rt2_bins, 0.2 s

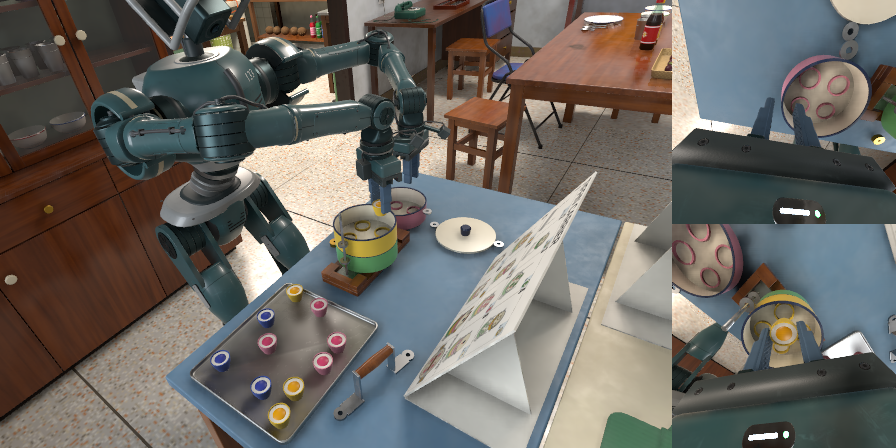R 450 75 157, 0 0 -100, 89 -46 0, 35. L 391 316 90, 0 -1 -100, 1 -100 1, 27. Base. Camera 899 -582 667, -55 61 -57, 79 61 -11

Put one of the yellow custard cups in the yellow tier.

0 128 128 127 128 128 128 185 128 128 128 128 128 128 192 128 128 128
